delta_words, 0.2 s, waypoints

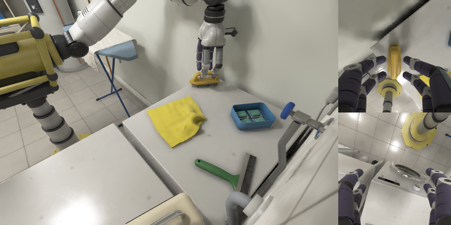R -719 432 274, 0 100 0, 48 0 88, 202, tips 30 -117 235, 29 116 235, -29 116 235, -29 -116 235. L 179 452 784, -1 100 1, 6 1 -100, 56, tips 29 40 234, 29 -41 235, -29 -41 235, -29 41 235. Camera 1396, -3 69 72, 100 4 0

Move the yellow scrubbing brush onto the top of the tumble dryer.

R right 0 L right 2 down 14 tipaway 0 close 8t500495500i500505500m500505500r500495500
